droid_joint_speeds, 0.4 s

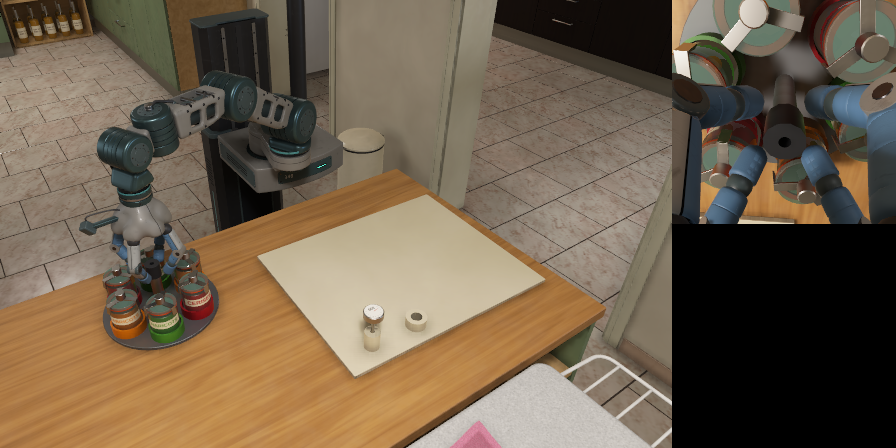R joints 12 51 50 46 1 83 157, 456 -494 119, 0 -1 -100, -76 66 -1, 46, tips 0 -32 157, 33 0 157, 0 33 158, -32 0 157. Torso joints 581. Base. Camera 1382 -676 847, -67 46 -58, 56 83 0

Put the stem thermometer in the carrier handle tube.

[-0.13, 0.12, -0.14, 0.00, -0.06, 0.04, -0.44, 0.64, 0.000, -0.007, 0.000, 0.006, 0.000, 0.000, 0.000, 0.007, 0.000, -0.007, 0.000, 0.000, 0.003, 0.000, 0.000, 0.000]
